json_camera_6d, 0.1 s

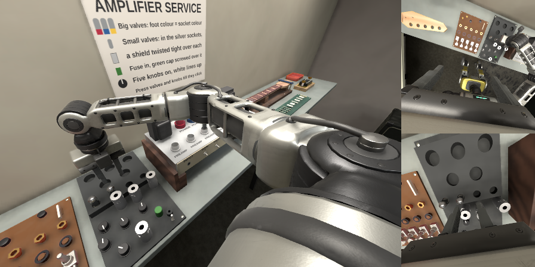R -272 128 474, 1 79 62, 74 -42 53, 37. L -351 -77 -32, 0 79 62, 67 -46 59, 110. Base. Head -48 38. Camera 497, 0 -79 -61
{"right": {"position": [-0.272, 0.128, 0.474], "rotation": [-0.675, -0.452, 0.583, 0.738, -0.419, 0.529], "gripper": 0.037}, "left": {"position": [-0.351, -0.077, -0.032], "rotation": [-0.744, -0.412, 0.526, 0.668, -0.458, 0.586], "gripper": 0.110}, "base": [0.000, 0.000, 0.000], "head": [-0.837, 0.661]}

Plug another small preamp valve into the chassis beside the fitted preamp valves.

{"right": {"position": [-0.289, 0.149, 0.477], "rotation": [-0.675, -0.455, 0.581, 0.738, -0.416, 0.531], "gripper": 0.037}, "left": {"position": [-0.351, -0.077, -0.032], "rotation": [-0.744, -0.412, 0.526, 0.668, -0.459, 0.586], "gripper": 0.110}, "base": [0.000, 0.000, 0.000], "head": [-0.836, 0.661]}
